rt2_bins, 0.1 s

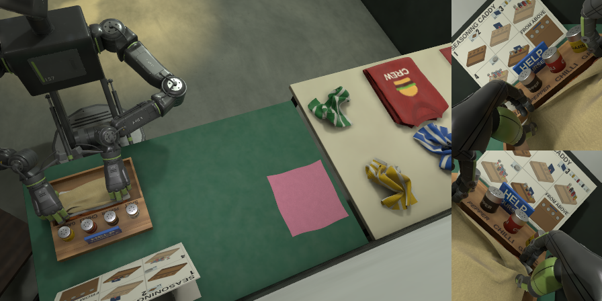R 584 -132 51, 20 2 -98, 97 14 20, 22, tips 15 28 125, 23 65 126, 6 65 125, -10 41 65, -21 40 59. L 584 54 56, 21 -3 -98, -97 13 -21, 17, tips 15 -31 124, 24 -63 126, 6 -63 125, -10 -40 66, -21 -39 59. Base. Camera 1033 140 1216, -36 27 -89, 39 91 11

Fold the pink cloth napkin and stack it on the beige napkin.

0 130 128 131 128 128 128 197 128 128 128 128 128 128 128 128 128 128 128 128 128 128 128 128 127 132 128 128 128 211 128 128 128 128 128 128 128 128 128 128 128 128 128 128 128 128 128 128
